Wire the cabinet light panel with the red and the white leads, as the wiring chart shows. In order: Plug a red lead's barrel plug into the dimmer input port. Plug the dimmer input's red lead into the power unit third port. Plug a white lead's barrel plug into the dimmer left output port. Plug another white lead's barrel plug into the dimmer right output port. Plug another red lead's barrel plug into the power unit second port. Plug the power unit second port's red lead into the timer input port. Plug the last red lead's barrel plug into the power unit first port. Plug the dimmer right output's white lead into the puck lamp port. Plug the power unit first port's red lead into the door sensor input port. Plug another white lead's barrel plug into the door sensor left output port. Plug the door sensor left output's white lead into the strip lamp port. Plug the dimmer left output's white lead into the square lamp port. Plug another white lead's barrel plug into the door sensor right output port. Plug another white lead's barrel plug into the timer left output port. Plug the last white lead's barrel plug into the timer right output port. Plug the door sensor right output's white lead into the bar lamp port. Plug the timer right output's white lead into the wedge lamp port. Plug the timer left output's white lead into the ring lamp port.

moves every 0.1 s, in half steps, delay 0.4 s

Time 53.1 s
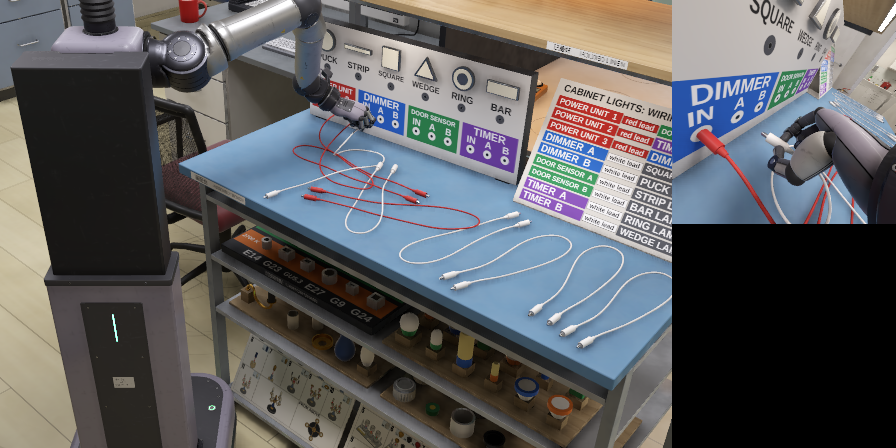C531 R519717730535588533585485449001t515529590i515547591m505538552r492535547e479623680

hold
hold
hold
hold
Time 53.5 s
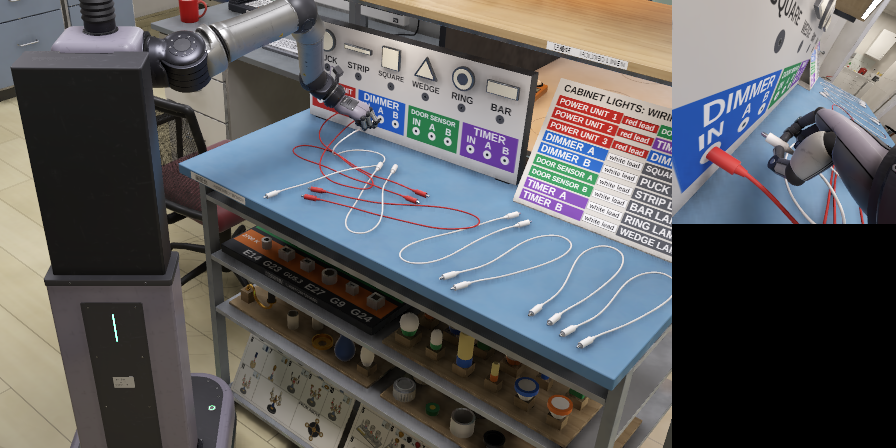C531 R522719733538588527577486438001t515529590i515547591m505538552r492536547e477628686

hold
hold
hold
hold
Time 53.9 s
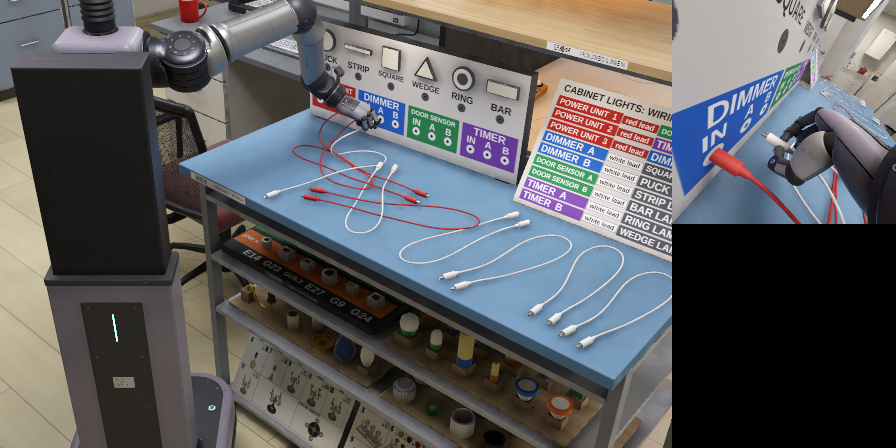C531 R522719733538588527577486438001t515529590i515547591m505538552r492536547e477629687

hold
hold
hold
hold
